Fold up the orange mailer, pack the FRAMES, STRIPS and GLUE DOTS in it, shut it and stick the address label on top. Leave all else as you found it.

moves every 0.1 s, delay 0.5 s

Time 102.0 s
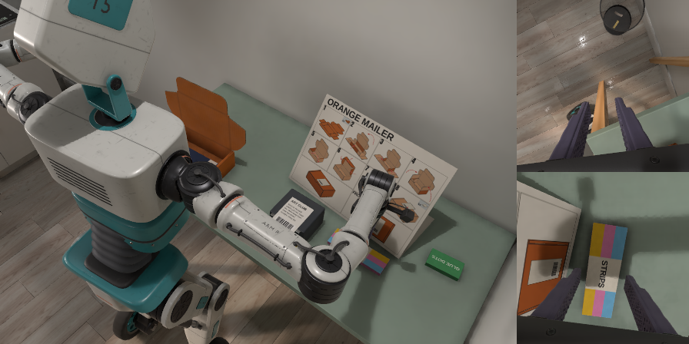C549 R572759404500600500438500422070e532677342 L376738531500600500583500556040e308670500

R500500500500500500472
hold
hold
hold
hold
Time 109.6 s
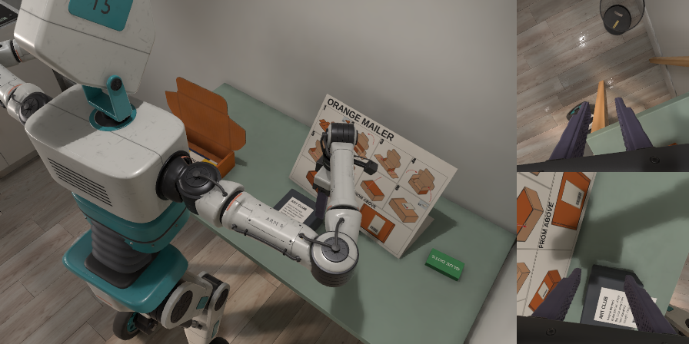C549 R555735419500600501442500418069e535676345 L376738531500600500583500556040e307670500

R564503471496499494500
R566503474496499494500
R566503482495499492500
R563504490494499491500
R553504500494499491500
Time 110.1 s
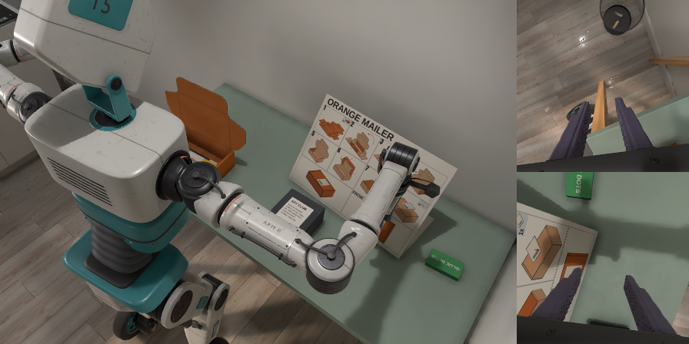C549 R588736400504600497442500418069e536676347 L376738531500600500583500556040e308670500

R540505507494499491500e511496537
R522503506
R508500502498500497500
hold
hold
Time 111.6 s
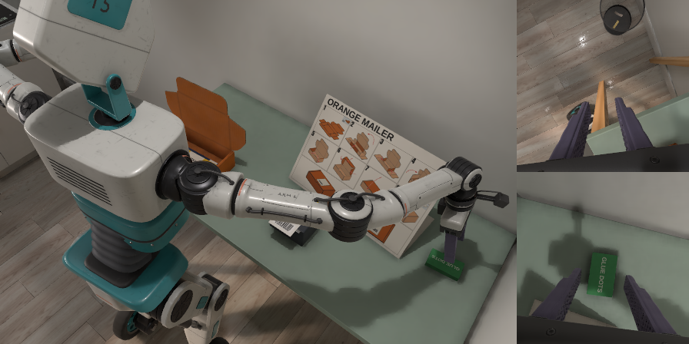C549 R630748393521597485444500417069e548676372 L376738531500600500583500556040e308670500

R500508500
hold
hold
R500500500500499500472
hold
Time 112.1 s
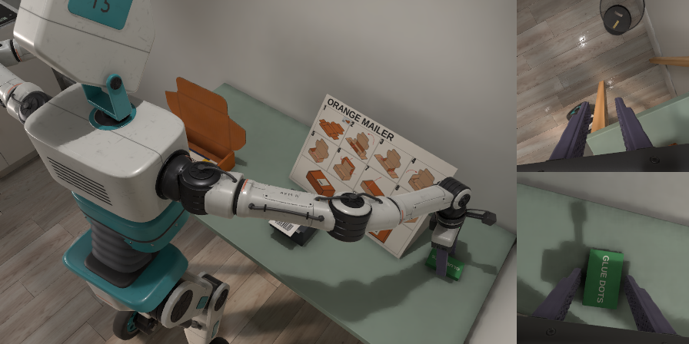C549 R630762393521597485444500417069e548680375 L376738531500600500583500556040e308670500

hold
hold
hold
hold
hold
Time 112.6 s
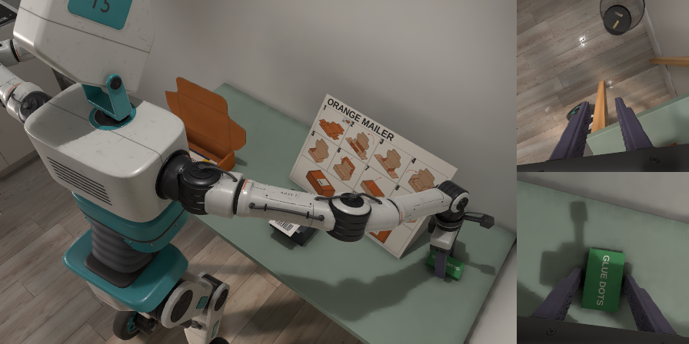C549 R630764393522597486445500417069e548680375 L376738531500600500583500556040e308670500

hold
R500475500
R499449500
R493436497500501500500
R484440495
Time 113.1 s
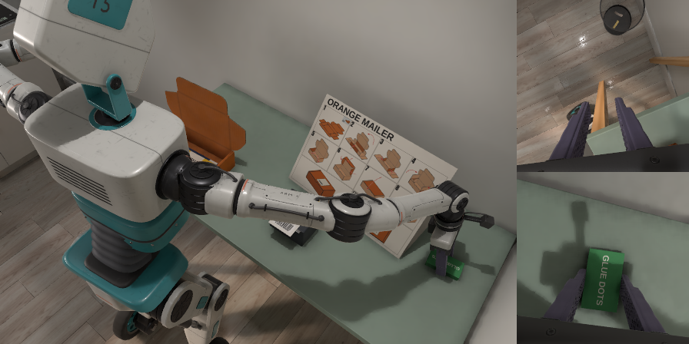C549 R630764393521597486445500417053e548680375 L376738531500600500583500556040e308670500

R469463495500502501500
R455486496500502501500
R446497501
R439500512500501501500
R434502522
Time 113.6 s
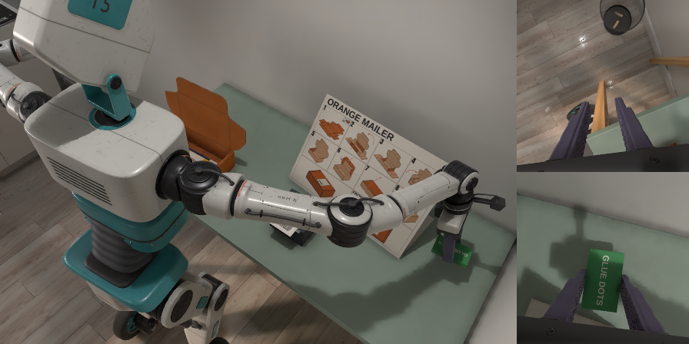C549 R627739392522597486444501417053e546674366 L376738531500600500583500556040e308670500

R434502528e491503488
R435501530e497503497
R436500532e502501504
R436500534e507499511
R437500535
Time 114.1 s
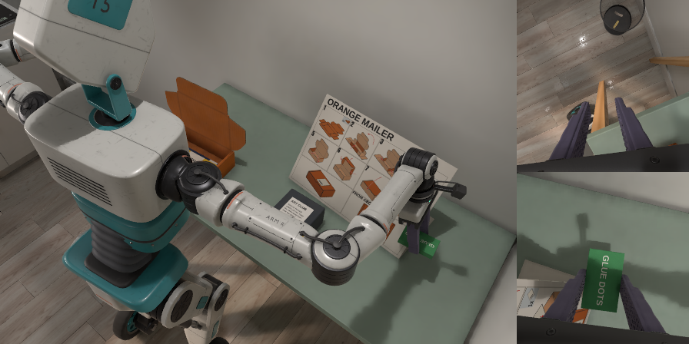C549 R601735395523596485443501418053e538675349 L376738531500600500583500556040e308670500

R438500536
R438501537
R439501538e521493547 Le500500499
R440500539e520490557
R440499539e516489567
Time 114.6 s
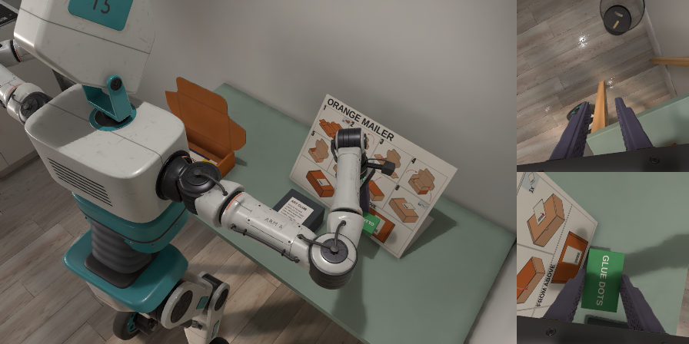C549 R563735414523596485443501418053e538675349 L376738531500600500583500556040e308670500

R439500538e510490573
R439500538
R438501538
R437502536e485489579
R437502535e476488576
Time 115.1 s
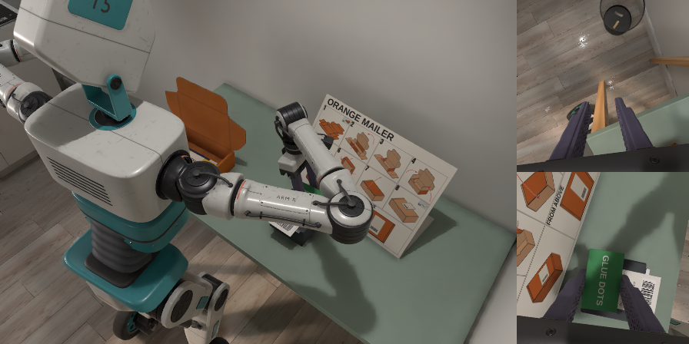C549 R531734435522596485442501418053e548671377 L376738531500600500583500556040e308670500

R437502534e468493572
R436503533e461499567
R436505534e455500561
R438506536e449502555
R440508537
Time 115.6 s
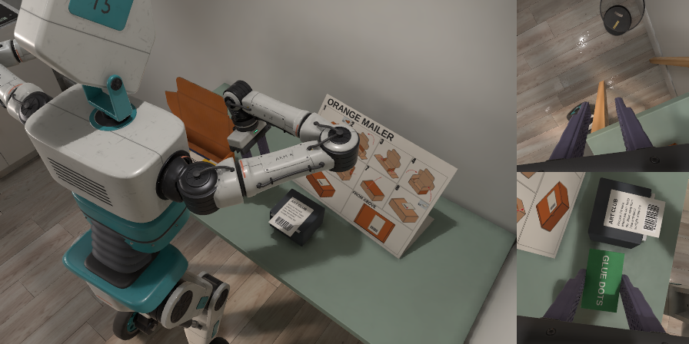C549 R498734455522596485442501418053e543665420 L376738531500600500583500556040e308670500

R443509538
R450509536
R459508529
R471506520
R486504509
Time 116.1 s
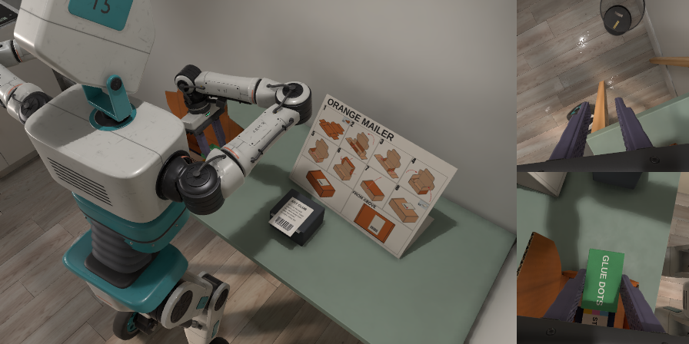C549 R465737474522596485442500418053e517666453 L376738531500600500583500556040e308671500

R496502502
hold
hold
R501514498
R503528497
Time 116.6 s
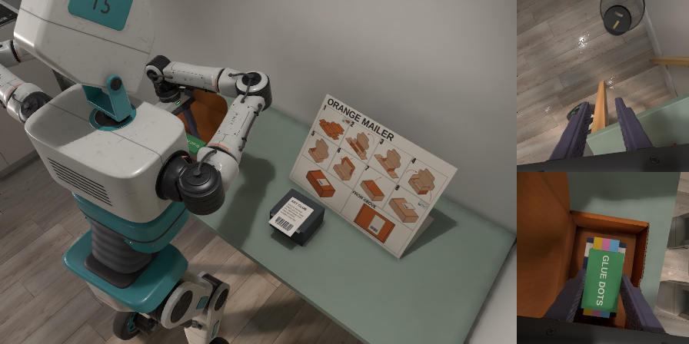C549 R446740487522596485443500418053e498668463 L376738531500600500583500556040e308671500

R503530498
R501525499
R500520499
R500516500500500500511
R500509500
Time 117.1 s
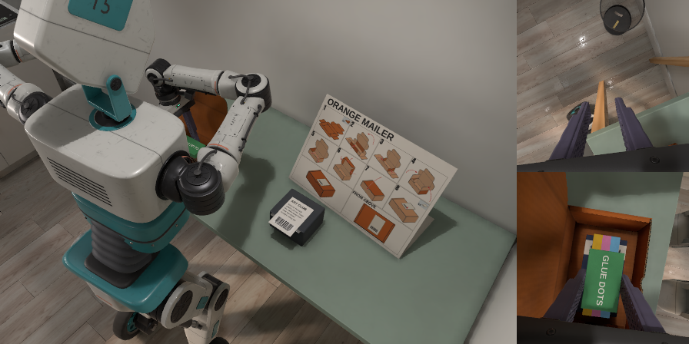C549 R447746487521597485442500418053e499672463 L376738531500600500583500556040e308671500

hold
R500500500
hold
hold
R500477500 L512495507499498499490
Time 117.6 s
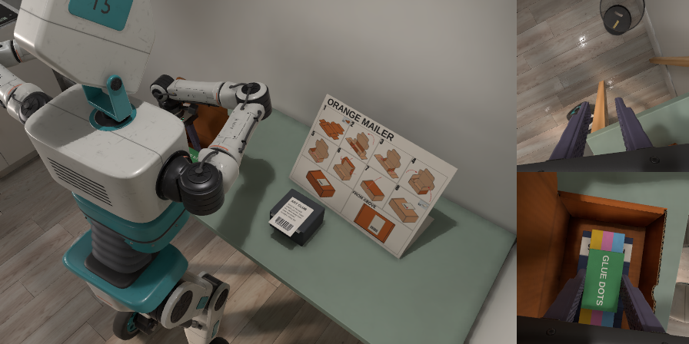C549 R447756486521597485442500418054e499677463 L376738531500600500583500556040e308671500

R502454499500500500466 L524490513498496498500
R510446494502500503500 L530488516498495498500e524480522
R519448486503500505500 L531488517499494498500e527478521
R530455479505500508500 L532486518499494498500e526483519
R537463474506500510500 L531486518498494498500e526486517
R542470471507500511500 L532487517498494497500
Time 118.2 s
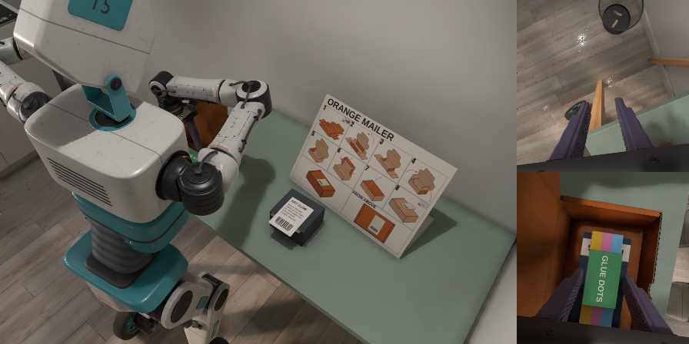C549 R448746486521597486442500418064e500672463 L381736534501600498581500558040e312667504

R545474472507500511500 L532487518499494497500
R549476480507500511500 L532487518499494498500
R551478493507500512500 L532487518498494498500
R550483512506499512500 L532487518498494497500
R548488530506499510500 L532487518499495497500e530491509
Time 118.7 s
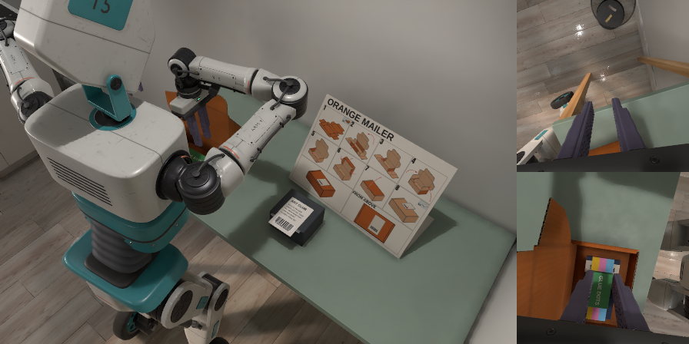C549 R464723475505600497443501418030e528662443 L398729544505600495574500567030e327658515

R541493544504499507500 L531487519499495497500e532491508
R534497552504499505500 L532487519499494497500
R529500557503499504500 L532487519498494498500
R527501558503499503500 L531487518498494498500
R525502556503499502500 L527489515499495498500
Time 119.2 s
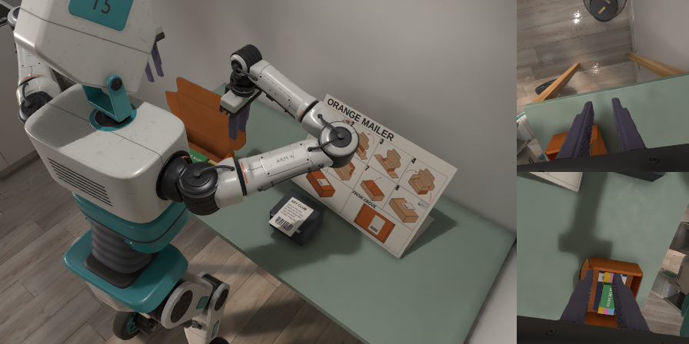C549 R491712476483598511443500418030e546668412 L416721553510599492566500575030e344653521

R523502553503499502500 L522491513500496498500
R519501545503499502500 L520491511499496498500
R515501535503499501500 L518493510499496498500
R508501520502500500500 L511496506
R502501507
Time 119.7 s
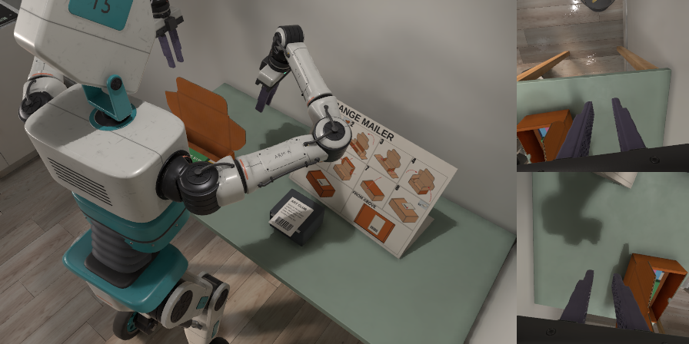C549 R508711506474595515445499416030e541670426 L433714563514598489558500582030e363652525

L500499500
hold
B499500500
B492500499
B479500496
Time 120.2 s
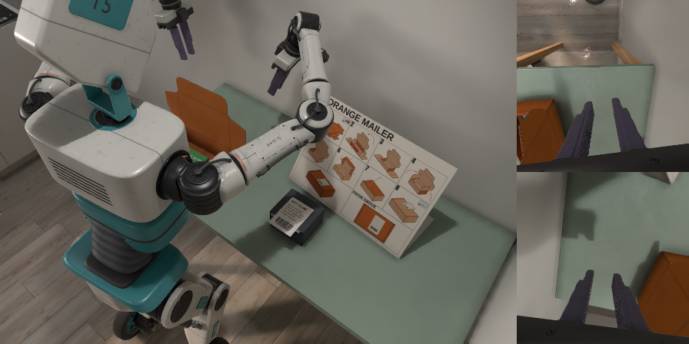C549 R514712521471594518447499415030e534669437 L440712567517598489554500584030e373652525

B464500494
B453500492
B445501491
B442501491
B443500491
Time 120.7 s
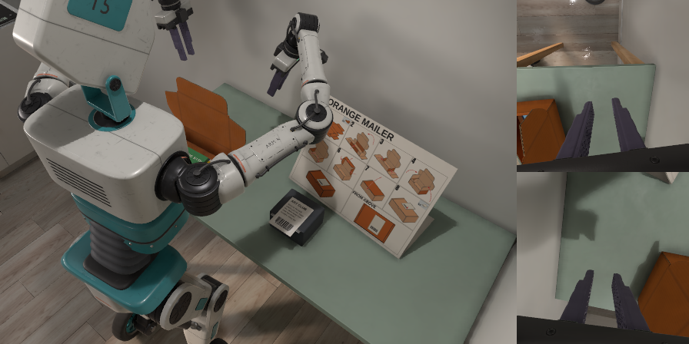C549 R513712517471594518446499416030e532669432 L439712564517598489554500584030e371652522

B448500492
B457500493
B470500495
B484500497
hold
